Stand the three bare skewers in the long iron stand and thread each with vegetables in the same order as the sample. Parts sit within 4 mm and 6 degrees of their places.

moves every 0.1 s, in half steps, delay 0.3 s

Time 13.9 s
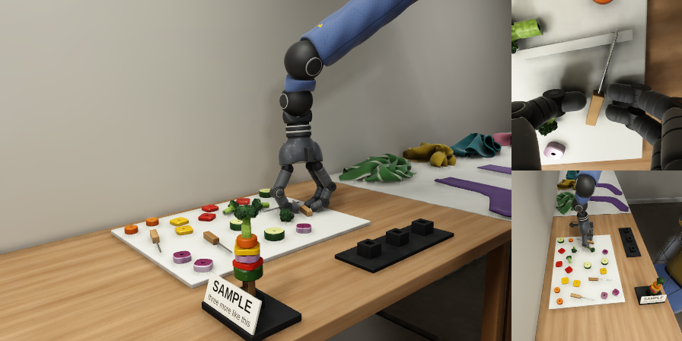C512 R526584516504599487591502542023t500476659i515521658m485522660e615435528

Ri500502504
R501496498i500503504
R500490500i500503505
R500494500
R501502498
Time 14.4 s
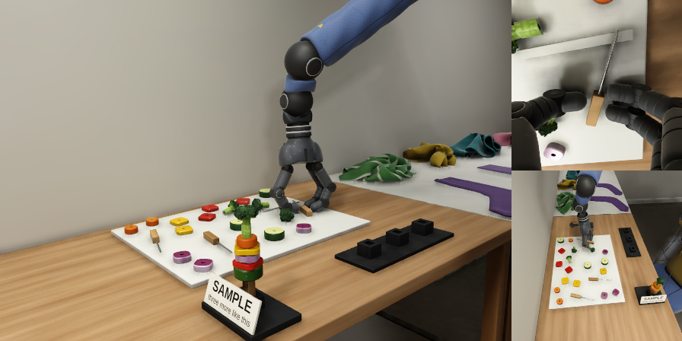C512 R526585516504599488591502542023t500476658i515521658m485522660e614435527

R501504498
Rt500505500i500495501m500495500
Ri500495500
Rt500505500i500495500m500495500
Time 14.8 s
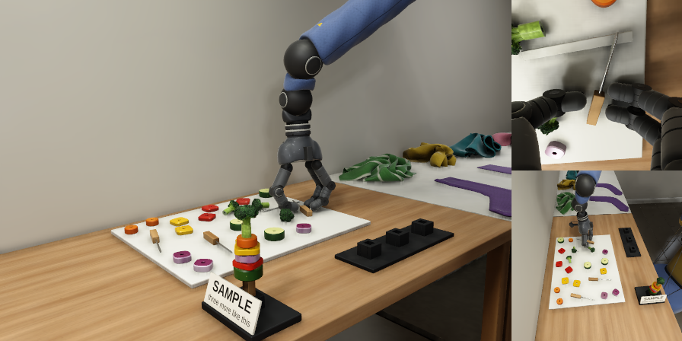C512 R525584516504599487591502542024t500476659i515522660m485522660e614434527

Rt500504500i500495500m500495500
Rt500503500i500496501m500495500
Rt500503500i500496501m500495500
Rt500499500i500497501m500499500
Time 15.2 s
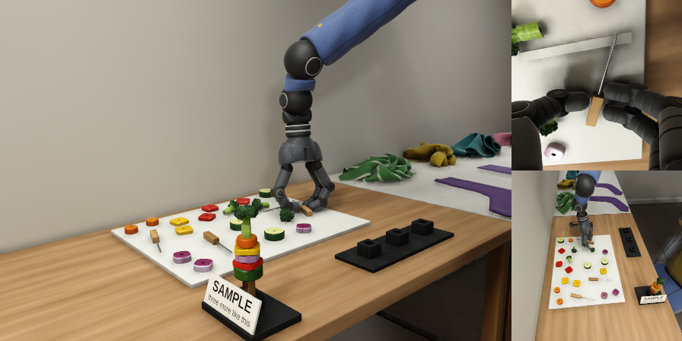C512 R525584516504599487591502542014t500480659i515517659m485518660e614435527

Rt500501498i500501500m500499499
Rt500503497i500499499m500497498
Rt500507496i500498499m500495497
Rt500506497
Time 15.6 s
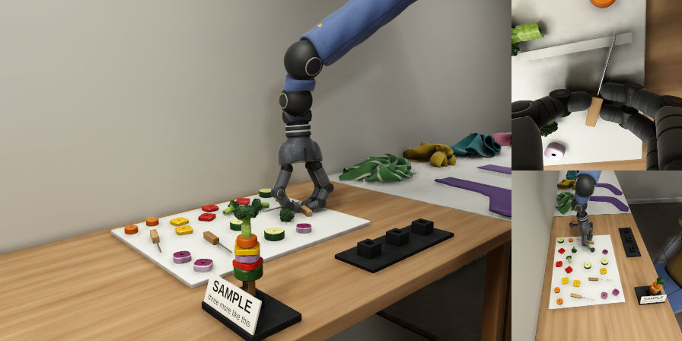C512 R525584516504599487591502542009t500482659i515513659m485514661e614435527

Rt500506498i500496500m500495498
Ri500496499
Rm500494498
hold
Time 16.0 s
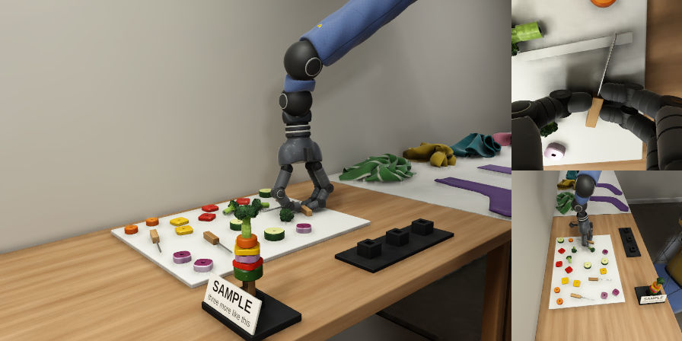C512 R525584516504599487591502542007t500484658i515513658m485514660e614435527

Rt500506497i500496499
R500492497
R501480496
R512468491498512503500
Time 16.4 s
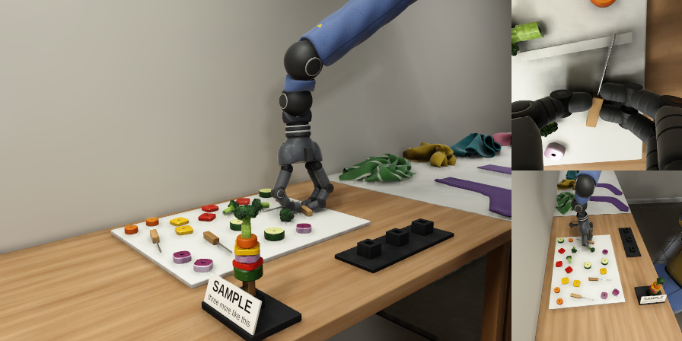C512 R525584516504599487591502542007t500484658i515513658m485514660e614435527

R526462483493532505500
R539464480488550509500
R540472478484564510500e620544551
R539478477479570507500e621558550
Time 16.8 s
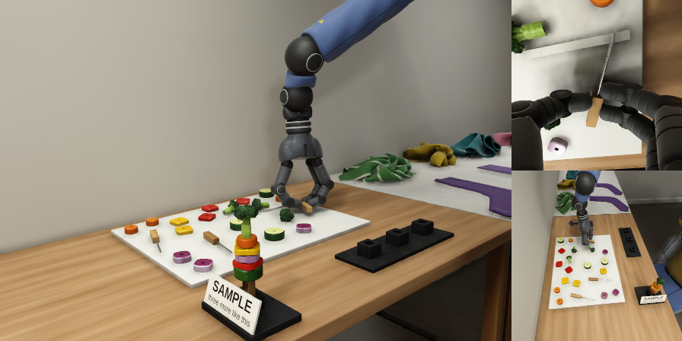C512 R526581516502599486592503538007t500484658i515513659m485514660e618433528

R537482478476572504500e612542535
R539484477473572505500e607534523
R537482476470570502500
R539484477467568500500e608552519
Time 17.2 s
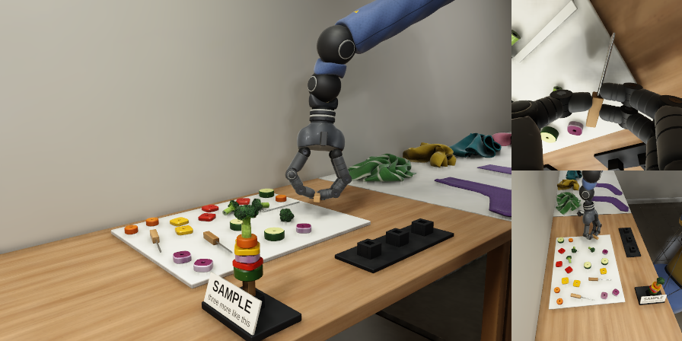C512 R534575511488597477599511493007t500484658i515513659m485514660e643440537

R537486478466568498500e602542509
R537486476462566496500
R535486474459564493500
R534488476458562492500
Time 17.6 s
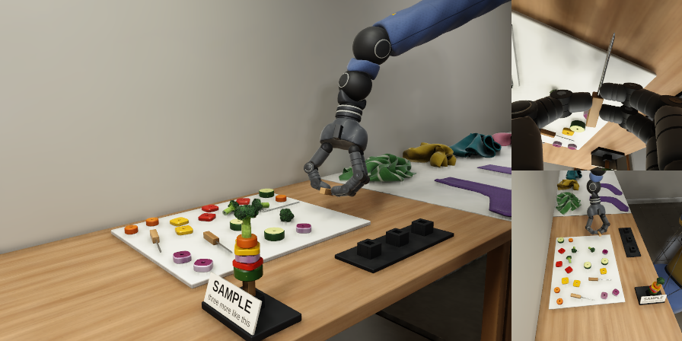C512 R542571506472591468580504440007t500484658i515513659m485514660e667448542

R534488476456560491500
R534488476453558488500
R534488476450556489500
R534488476449554488500
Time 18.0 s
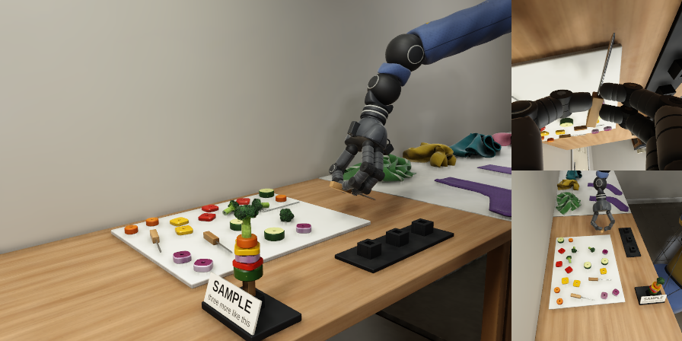C512 R549569501458581460541478412007t500484658i515513659m485514660e689460543

R534488476448552485500
R531488476447550484500
R530490475442548483500
R530490475441544481500
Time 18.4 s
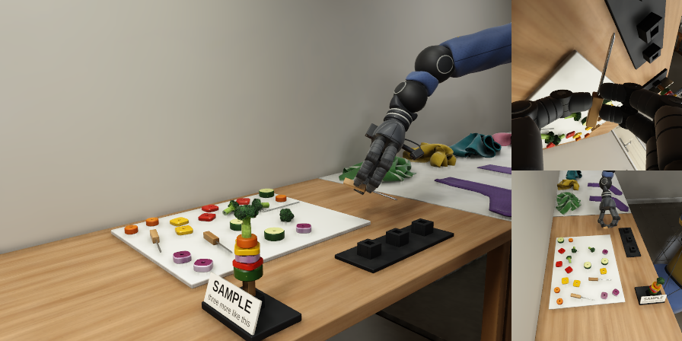C512 R557566496446570453498443418007t500484658i515513659m485514660e710476540

R531490476441542481500
R530490475439540480500
R531492474438536479500e562560460
R529492472438534479500t500505498i500496498m500493497e558550459
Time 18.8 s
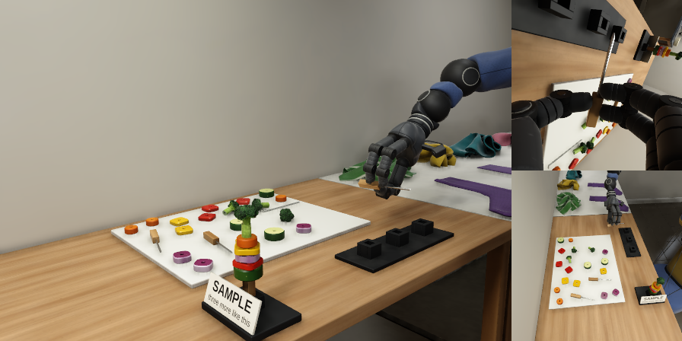C512 R563564491436557448463418456007t500484658i515513659m485514660e726491534

R529492472435532479500e560556453
R529490472433528478500e556560452
R531490471433524478500e552560450
R529492469432522477500e551556448
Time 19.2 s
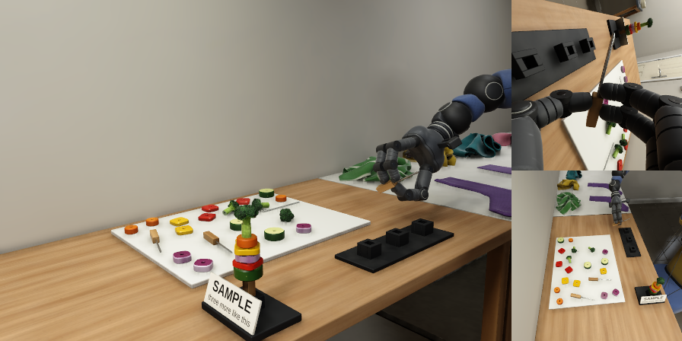C512 R569562485429542444444418510007t500484658i515512659m485514660e740504525

R526490467430520478500e546554447
R516492457435516479500e535548456
R503494444442510483500e515538474
R483498444460506489500e494518501
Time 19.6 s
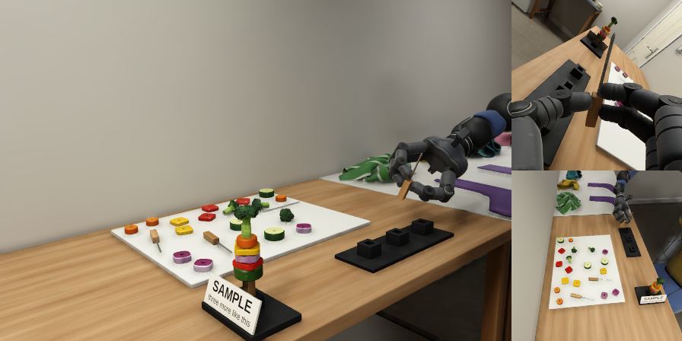C512 R576559479423526442438447558007t500483659i515512659m485513660e752516514

R465502454484502495500
R457504461
R454506464
R464504472
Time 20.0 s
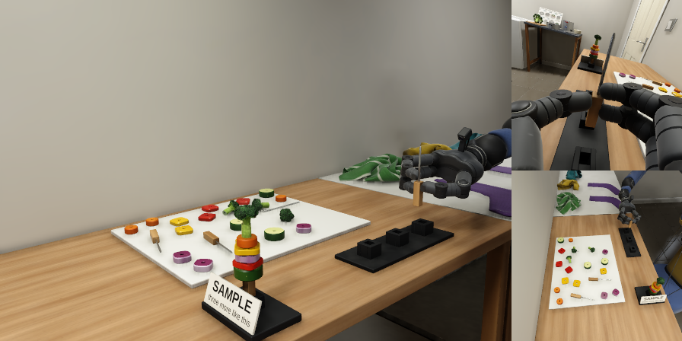C512 R576558469420511441440485578007t500483659i515512659m485513660e754524510

R476502479
R482502484
R481500485e485518506
R481502485
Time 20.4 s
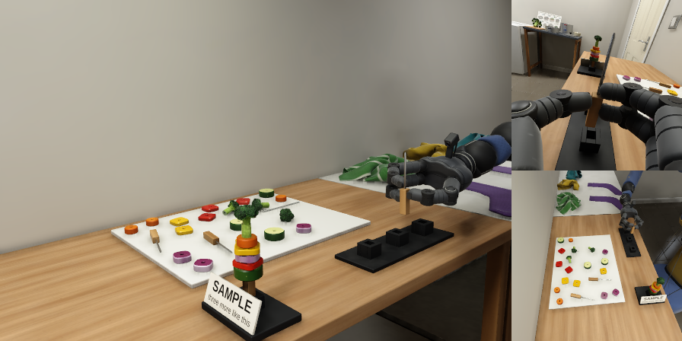C512 R567560462420511440439487578007t500483659i515512659m485513660e742516522

R482502484
R482502484e497552488
R482500484e497556485
R482500484e496554486
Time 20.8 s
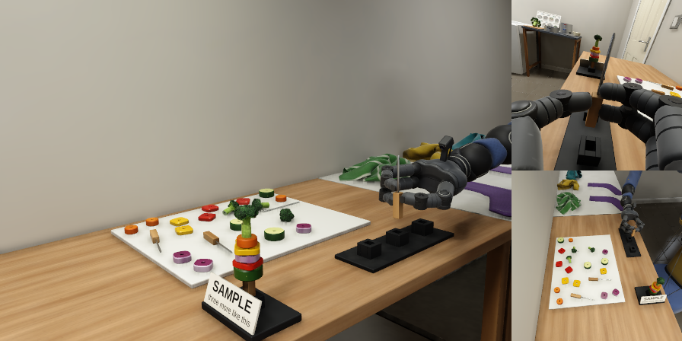C512 R563560459420511441440486579007t500483659i515512659m485513660e738519524

R475502477e488576480
R462504467e472596478
R454506464e460588483
R462504470e465556493
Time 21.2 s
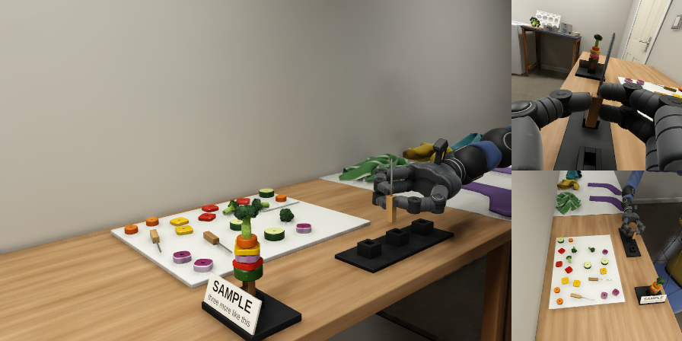C512 R559561455420511441440486578007t500483659i515512659m485513660e736533521

R476502479e477532497
R490500487e493512499
Re503500500
hold
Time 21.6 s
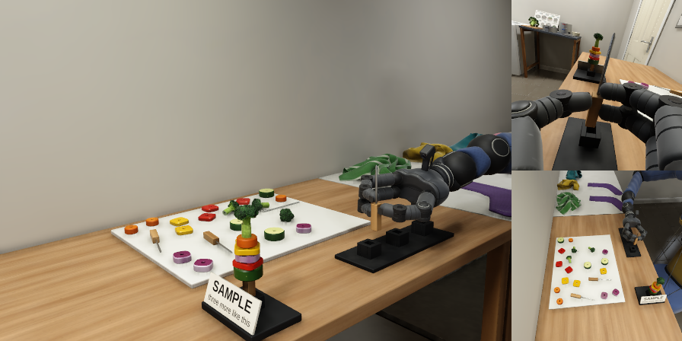C512 R550563449420510440440486578007t500483659i515512659m485513660e727553517

hold
R502506501502502501500
R502514504503502502500
R502518504504500501500
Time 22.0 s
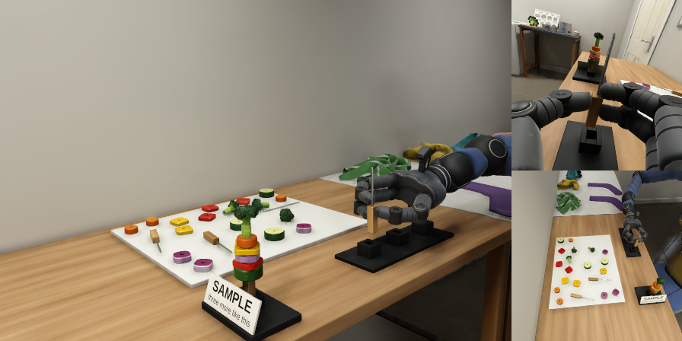C512 R549563447420511441440486578007t500483659i515512659m485513660e726555517

R500516503
R498512499
R497508495502500501500
R494504495
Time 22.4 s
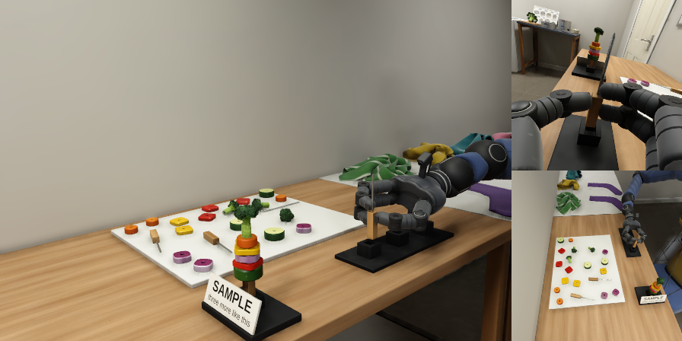C512 R549566449420512441440484578007t500483659i515512659m485513660e727555516

R495502496
R498506496
R501510498
R501514498
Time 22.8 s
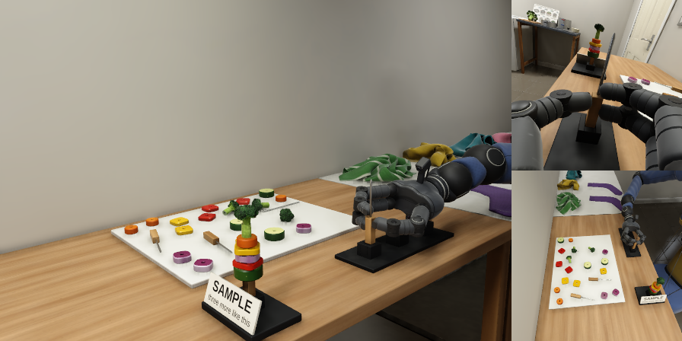C512 R548568448420511441440483578007t500483659i515512659m485513660e726557515

R501514498
R500512497
R501510496t500504498m500495497
Rt500501499i500499499m500498499
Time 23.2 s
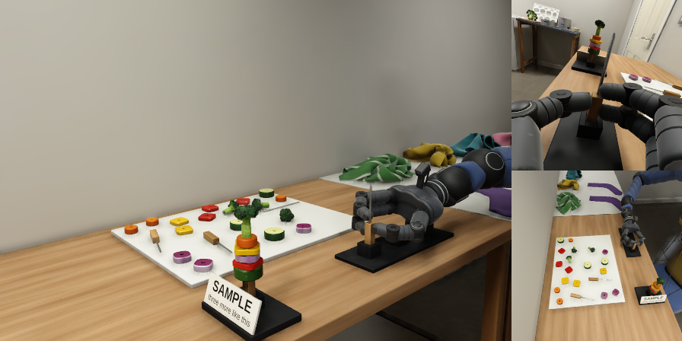C512 R548571448420511441440483578007t500483659i515512659m485513660e726558514

Rt500499500i500501500m500501500
R500498497t500498500i500502500m500502500
Rt500497500i500504500m500503500
Rt500496500i500505500m500504500
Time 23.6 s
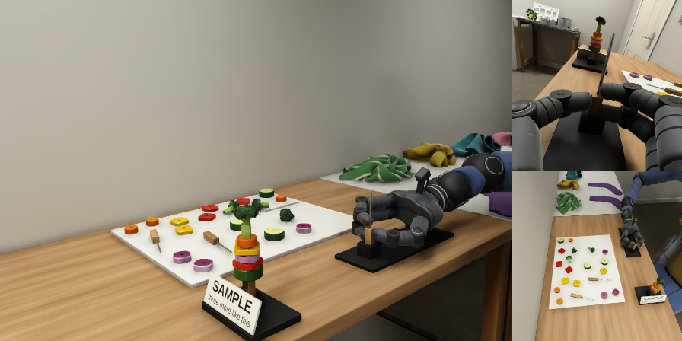C512 R548573448420511441440483578007t500483659i515512659m485513660e726559514

R501498498t500494500i500508501m500509500
Rt500496500
Rm500505500
Rm500501500
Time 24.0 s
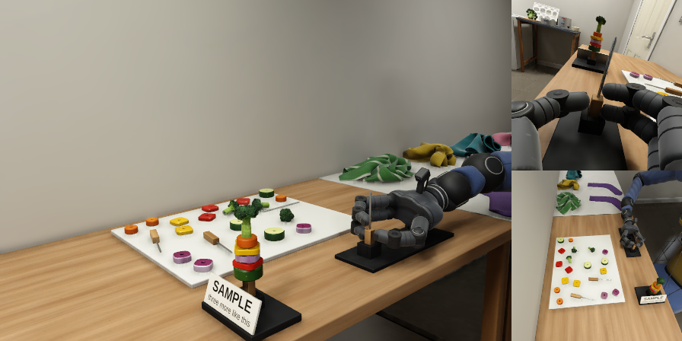C512 R548574448420511441440483578015t500479659i515517659m485517660e726559514

hold
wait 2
R507492501
R517486508
R529480518503500500500
